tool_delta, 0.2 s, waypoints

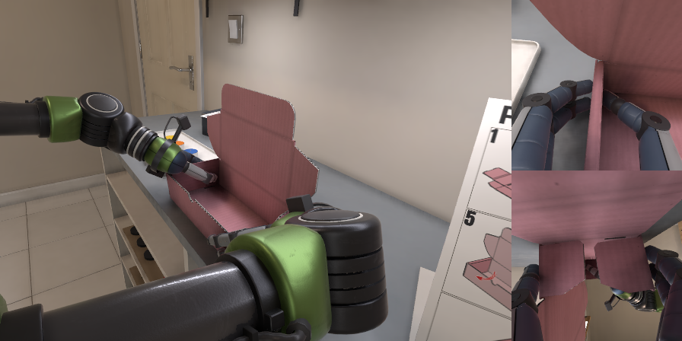R 17 277 370, -49 53 69, -81 0 -58, 124, tips 0 -77 145, 12 61 146, -12 69 147. L -85 283 573, 65 58 50, 61 0 -79, 4, tips 0 10 143, 12 -12 144, -12 -12 144. Base. Camera 313, 2 42 91, 100 -5 0

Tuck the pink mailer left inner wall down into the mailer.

R500499501500500500499t500501500i500499500m500502500 L495500504500500500496t500493497i500508497m500508497 B500500500
